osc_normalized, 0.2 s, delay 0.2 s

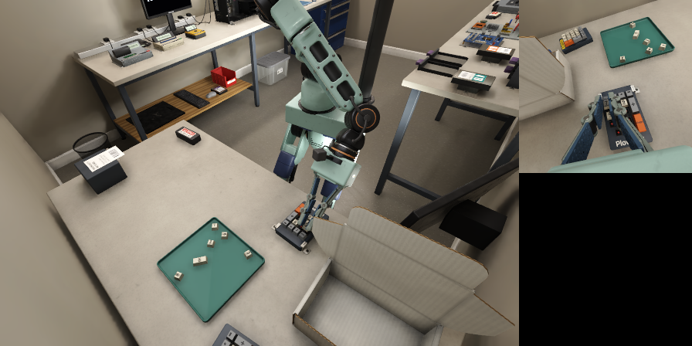R 514 221 74, 66 -9 -75, -14 -99 0, 14. Base. Camera 888 382 642, -55 -45 -70, -58 81 -7

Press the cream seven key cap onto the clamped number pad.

[-0.009, 0.007, -0.051, 0.000, 0.000, 0.000, 0.89, 0.000, 0.000, 0.000]
